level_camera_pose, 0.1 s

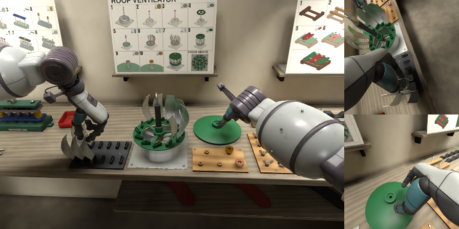R 206 506 724, -35 84 41, 75 0 66, 38, tips 21 18 153, 22 98 154, 8 54 93. L -302 463 585, -45 89 3, -88 -44 -20, 0, tips 21 -45 153, 25 -70 155, 9 -54 93. Base. Camera 574, -2 55 84, 100 3 0
R551626431465584541575500566038t500500500i500500500m500500500 L424616396455589503412456480000t500500500i500500500m500500500 B500500500

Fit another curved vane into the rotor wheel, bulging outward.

Rt501501500i500499500m500501499 Lt500496500i500505500m500500499
